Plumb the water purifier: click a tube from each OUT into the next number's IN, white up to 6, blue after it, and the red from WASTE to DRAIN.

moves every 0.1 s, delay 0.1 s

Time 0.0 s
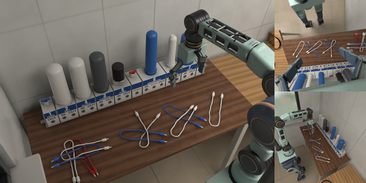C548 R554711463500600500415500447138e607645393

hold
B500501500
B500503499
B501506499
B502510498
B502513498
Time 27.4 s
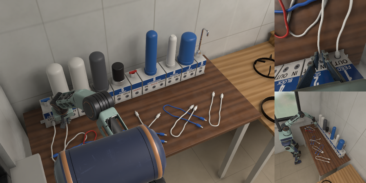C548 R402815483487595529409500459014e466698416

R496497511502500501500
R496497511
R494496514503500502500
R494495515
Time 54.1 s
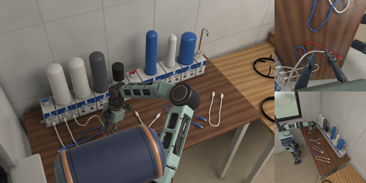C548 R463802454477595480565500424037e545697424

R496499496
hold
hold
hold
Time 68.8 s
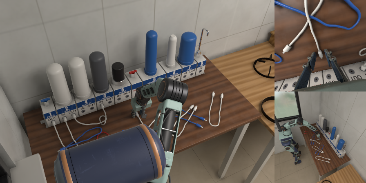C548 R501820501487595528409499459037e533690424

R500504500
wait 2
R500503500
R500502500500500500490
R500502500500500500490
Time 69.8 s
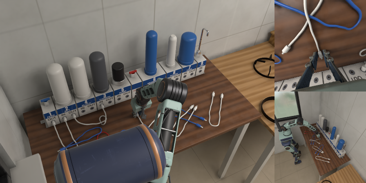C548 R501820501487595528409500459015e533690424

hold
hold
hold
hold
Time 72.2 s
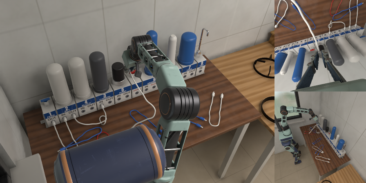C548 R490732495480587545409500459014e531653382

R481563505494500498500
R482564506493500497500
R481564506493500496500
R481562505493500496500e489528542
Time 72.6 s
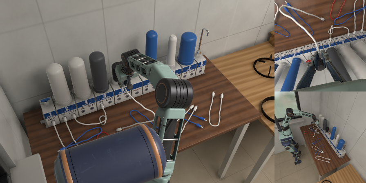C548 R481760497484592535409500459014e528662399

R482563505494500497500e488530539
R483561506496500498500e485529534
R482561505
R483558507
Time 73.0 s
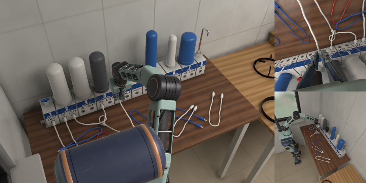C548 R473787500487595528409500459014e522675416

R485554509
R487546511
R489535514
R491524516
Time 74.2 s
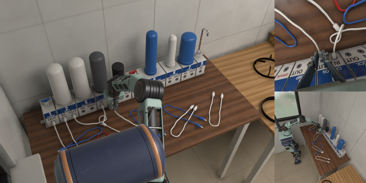C548 R465813510487595529409500459014e512694429

R497500504
R498499503
R498499503
R498498504
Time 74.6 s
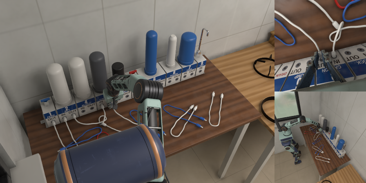C548 R464812511487595529409500459014e512696430

R498499504
R498500504
R498500504
hold
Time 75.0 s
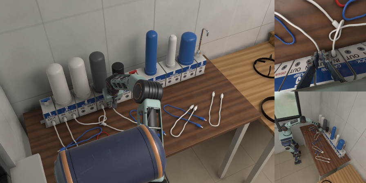C548 R464812512487595528409500459014e511697430

hold
hold
R498499504501500501500
R496498508
R495497510502500501500
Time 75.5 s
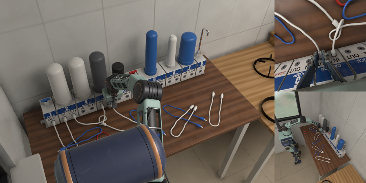C548 R463812513487595528409500459014e511698431

R494497512
R493496514504500502500
R494496513
R494496513
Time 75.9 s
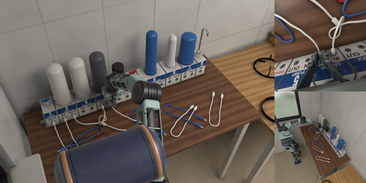C548 R463812514487595528409500459014e510699431

hold
R496496509
R498497505503500501500
R499498503502500501500
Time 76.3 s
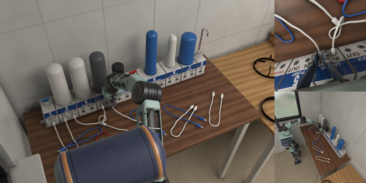C548 R463812514487595528409500459014e511698431

R499498501
hold
R499498501
hold
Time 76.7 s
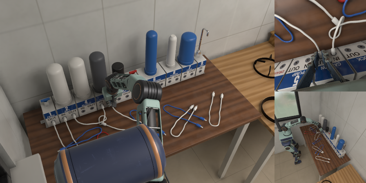C548 R463812514487595529409500459014e511698431

hold
hold
R499499502500500500500
R499499502500500500522
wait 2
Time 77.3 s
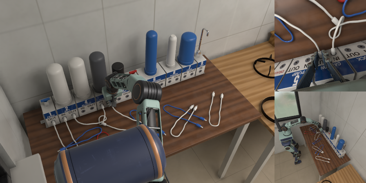C548 R462812515487595529409500459022e510698431

hold
hold
hold
R501498499
R502490495
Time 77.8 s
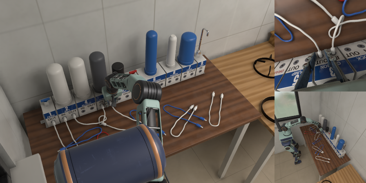C548 R462812515487595529409500459037e511698431

R503479488e508480491
R502469478499500499500e509471485
R501462469497500498500
R498459462494500497500
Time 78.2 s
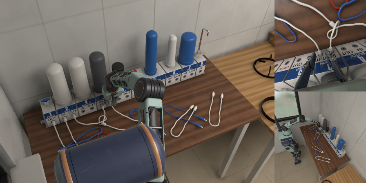C548 R463802508487595529409500459037e514686424

R497460459491500497500
R497464461491500497500
R498469466492500496500
R497474472493500497500
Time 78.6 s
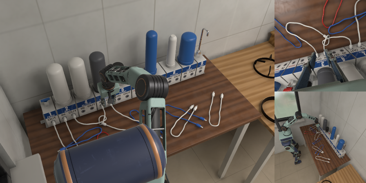C548 R462785491492598519409500459037e514673414

R497480478495500498500
R499486485
R499491490
R499496495
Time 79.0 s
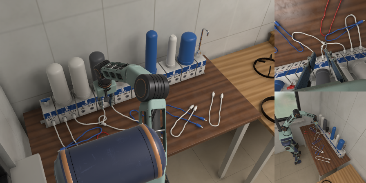C548 R461777483494599514409500459037e514669410

R500499499499500500500
hold
hold
R498509501501496500500
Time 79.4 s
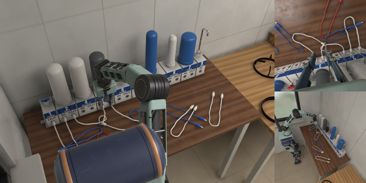C548 R461776482494599513409500459037e514669410

R496519502502491501500
R495527503503483502500
R495530503505476503500e516515514
R495532503505472504500
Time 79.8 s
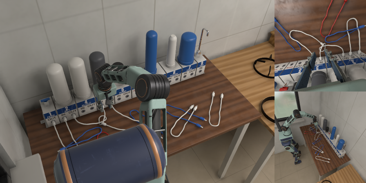C548 R459785483490598515418500442037e517673414

R495532503505472505500
R495530504504475506500
R497527503503478505500
R498523503502484503500
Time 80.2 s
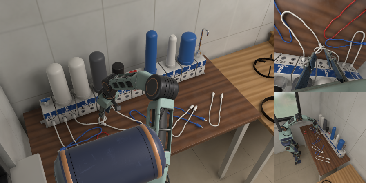C548 R457798484476596514448500415037e526684422

R497521502501490502500
R498517501501495501500
R500512500
hold
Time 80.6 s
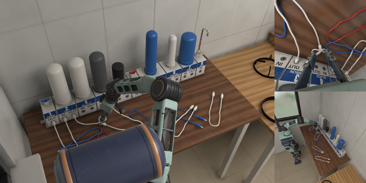C548 R456807485472595512460500408037e528690426

R500502500
hold
hold
R509499495500501500486
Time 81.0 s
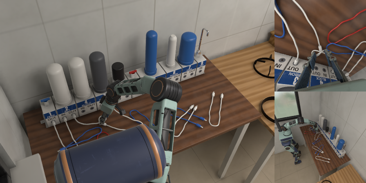C548 R456808485472595513460500409037e528690426

R517501491
R515511492500502500500
R508522496499503499500
R502526499499503499500
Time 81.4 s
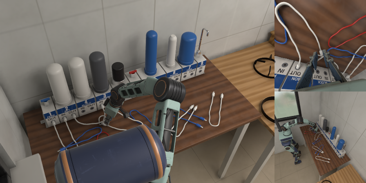C548 R462813482473595513457500410023e529690425

R499521500
R499515500
R499510501
R496505502
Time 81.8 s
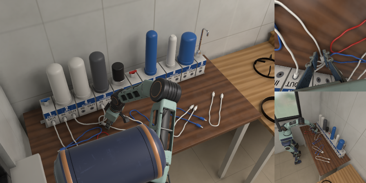C548 R462820482473595513455500410023e527693428

R492501503
R490501504
R490501505
R490501505
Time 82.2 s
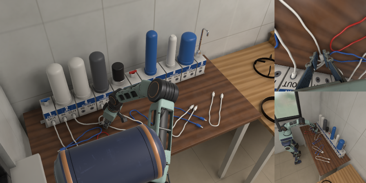C548 R458820484473596513456500410023e525695429

R490502505
hold
hold
hold
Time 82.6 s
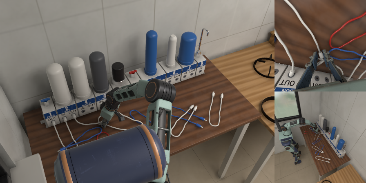C548 R456820485474596513456500410023e523696429

hold
R498501501500500500490
R498501501500500500490e503503501
R499501500501500500490e503502501
R501501500501500500492e501500500
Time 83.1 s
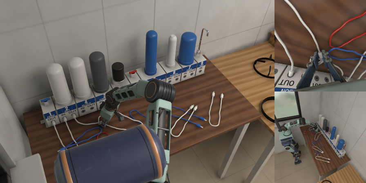C548 R455820485474596513456500410015e523697430

R501501500500500500492
R501501500500500500492
hold
hold
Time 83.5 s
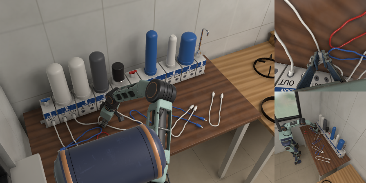C548 R455820485473595513456500410014e524697430

R511501496
R521499491
R527495487
R526489487
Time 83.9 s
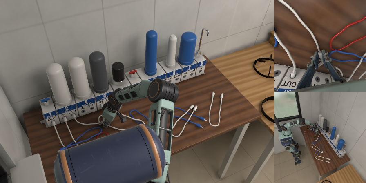C548 R461820482473595514456501410014e529693427

R518482491499500500500
R509478496
R503481499
R501488499
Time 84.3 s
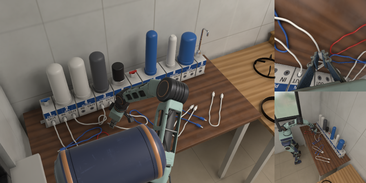C548 R468812479473595513456500410014e534687422

R500494500
hold
hold
hold
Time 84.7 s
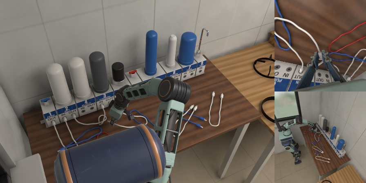C548 R468809479473595513456500410014e534686421

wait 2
R495490501
R488479501500502500500
R475475503500508500500
R463477505500516500500
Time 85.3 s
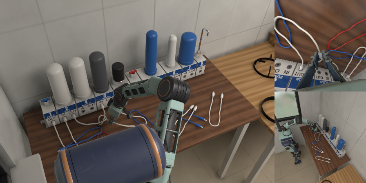C548 R465804479474595514453500412014e530682420

R457484505501523500500
R456492504501527501500
R457501505501527501500
R459510506501527501500
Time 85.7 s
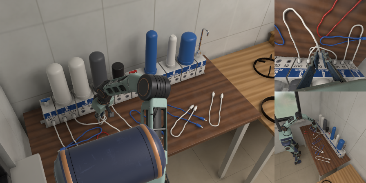C548 R446798482479595523425500434014e506677417

R464518510502522501500
R469524513501516500500e460523507
R480526516500509500500
R489524518
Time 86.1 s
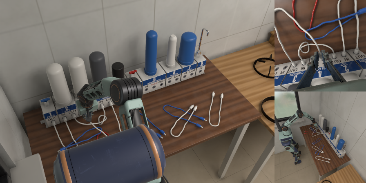C548 R431807487487595528409500458014e488686420

R494516514
R497509510
R498503505
hold
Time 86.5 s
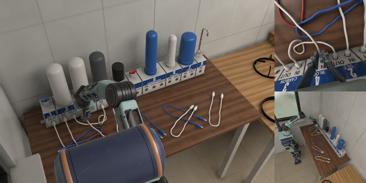C548 R428813492487595529409500459014e486692423

hold
hold
R500500502
R500500504
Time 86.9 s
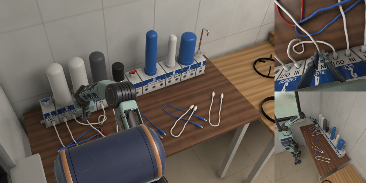C548 R428813493487595529409500459014e486692423

R499500504
R498500503
R498499503
R498498503
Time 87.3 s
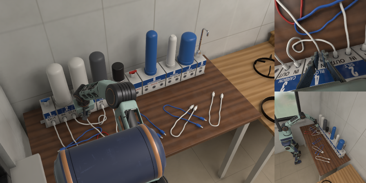C548 R428813494487595529409500459014e486693424

R498499504
R498500505
hold
hold
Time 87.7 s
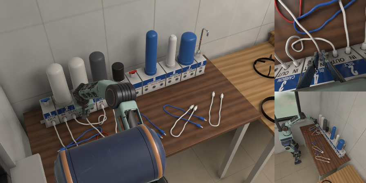C548 R427813495487595528409500459014e486694425

R497499506502500501500
R496498510
R495497511502500501500
R495497512503500502500
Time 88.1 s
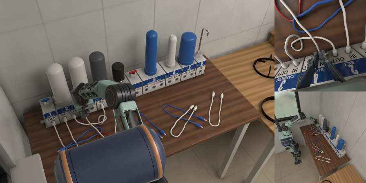C548 R427812496487595528409500459014e486695425

R494496514504500502500
R494496515
R494496514504500502500
R494496513
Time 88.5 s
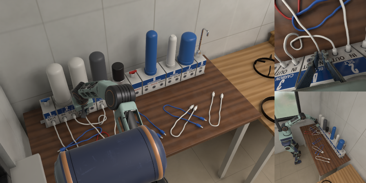C548 R426812497487595528409500459014e485697425

R496497509503500502500
R498498505
R500498502502500501500
R500499501
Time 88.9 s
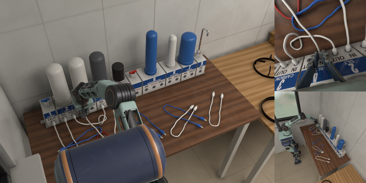C548 R426812497487595529409500459014e486695425

R500499500501500500500
hold
hold
R500499501500500500500
R500500502500500500522
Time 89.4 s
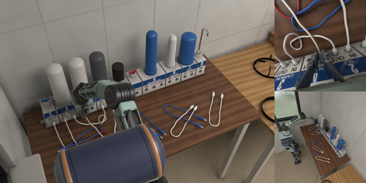C548 R426812497487595529409500459014e486695425

R500500502500500500500
R500500501
hold
hold
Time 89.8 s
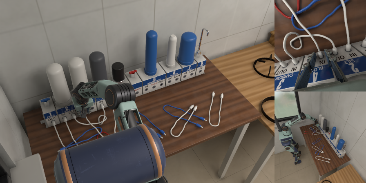C548 R426812498487595529409500459037e486696425

hold
R501499499
R504490496
R511480494
R524472496501501500500
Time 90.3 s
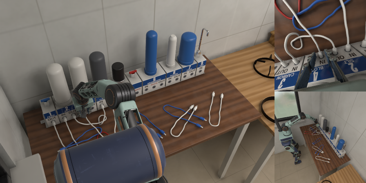C548 R427809496487595529409500459037e488691423

R538470499500502500500
R548471503499506500500
R554475506499509500500e533477491
R554482507499512500500e529482491
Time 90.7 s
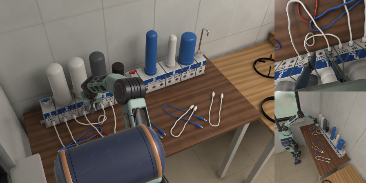C548 R445797496488594531406500465037e500679418

R556487508499514500500e523485491
R559492508499515500500e521488492
R558496508500515500500e519491494
R559498508500515499500e518494495
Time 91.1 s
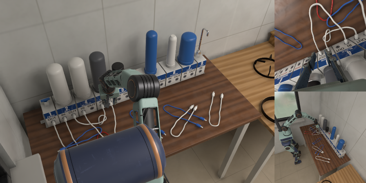C548 R470791499494595532401499485037e510673414

R559499508499515499500
R559500508499515500500
R559500509500515500500
R558500508500514499500
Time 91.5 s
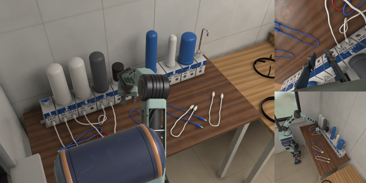C548 R496791503502595532400499508037e518672413

R559500508500515499500
R558501508500515500500
R558500509500514500500
R559501508500514500500
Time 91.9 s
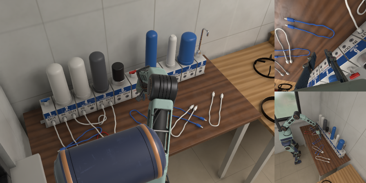C548 R522791506509595530405499530037e525674414

R558502508500515500500e520510505
R558505508499515499500e520514508
R559508509500515499500
R557513509500514500500
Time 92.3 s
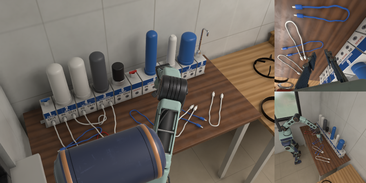C548 R548793509515595526414500550037e534680417

R553516508500513500500
R548518507501510499500
R543518506501506499500
R534517505500503500500
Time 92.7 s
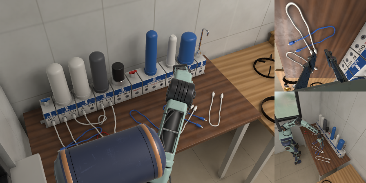C548 R571800512520595523424500565037e542690421

R526516504500502500500
R515514503
R507510501
R502506500
